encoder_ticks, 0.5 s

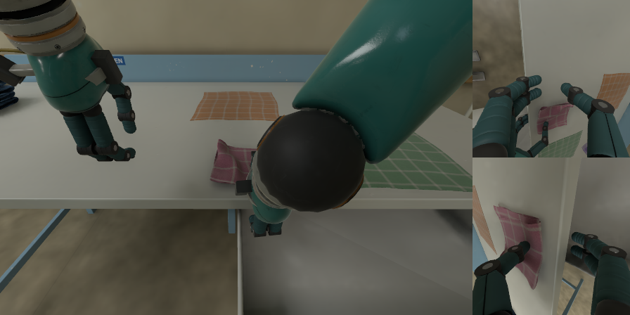R joints 103 22 -127 107 -149 58 135, 472 -38 788, 63 6 -77, -77 -9 -64, 65, tips 0 -42 145, 12 40 147, -12 39 147. L joints 109 57 -116 117 -114 51 92, 479 169 902, 39 0 -92, 92 0 39, 30, tips 0 24 146, 12 -23 147, -12 -23 147. Torso joints 484. Base. Head 0 34. Camera 196 0 1058, 83 0 -56, 0 -100 0
3219,2303,600,3260,351,2709,3584,65,0,-42,145,12,40,147,-12,39,147,3289,2701,732,3375,750,2625,3100,30,0,24,146,12,-23,147,-12,-23,147,484,0,0,2048,2049,2439

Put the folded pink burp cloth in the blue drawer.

3211,2302,603,3277,341,2744,3605,55,0,-36,145,12,34,146,-12,34,146,3290,2701,732,3375,750,2626,3100,30,0,24,146,12,-23,147,-12,-23,147,484,0,0,2048,2049,2437
